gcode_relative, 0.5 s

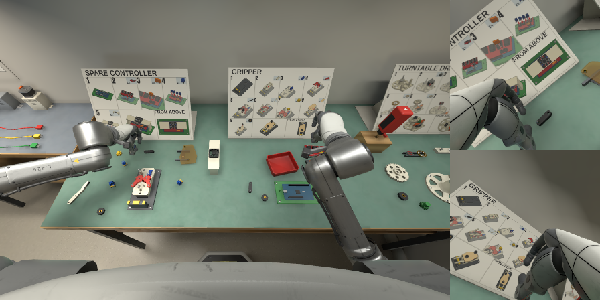R 550 -305 1043, 49 -9 -87, 85 -15 50, 7, tips 17 34 122, 18 68 124, 7 47 80, -11 43 71. L 575 361 909, 1 0 -100, -100 9 -1, 10, tips 17 -32 122, 18 -70 124, 7 -47 80, -11 -44 71. Base. Head 0 55. Camera 126 1 1528, 57 0 -82, 0 -100 0

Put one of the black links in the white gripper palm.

T1 G91 G1 X0.0 Y0.0 Z0.0 A0.0 B0.0 C0.0 S6.6
T2 G91 G1 X7.7 Y4.3 Z-15.7 A-0.8 B-1.5 C9.4 S9.9
